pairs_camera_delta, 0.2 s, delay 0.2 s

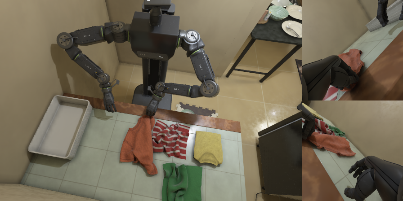R -242 48 1086, 9 68 73, 22 70 -68, 35, tips 9 15 103, 21 63 107, 2 61 106, -11 59 102, -24 61 92. L -22 88 1114, -24 67 70, 38 -60 70, 0, tips 12 -41 104, 18 -39 105, 3 -41 107, -11 -38 103, -24 -40 92. Base. Camera 1909, 2 -46 -89

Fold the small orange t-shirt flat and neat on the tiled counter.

R: position x=+15 y=+29 z=-40 rotation rx=+4.5 ry=-9.6 rz=-11.7 grip=+1 thumb thumb_x=+1 thumb_y=+0 thumb_z=+1 index index_x=-2 index_y=+0 index_z=-1 middle middle_x=+0 middle_y=+2 middle_z=+0 ring ring_x=+1 ring_y=+4 ring_z=+0 little little_x=+1 little_y=+4 little_z=+0 | L: position x=+0 y=+0 z=+0 thumb thumb_x=+5 thumb_y=-26 thumb_z=-15 index index_x=-3 index_y=+15 index_z=-7 middle middle_x=+2 middle_y=+12 middle_z=-6 little little_x=+0 little_y=+0 little_z=+0 | base forward=+0 left=+0 turn_left=+0.0
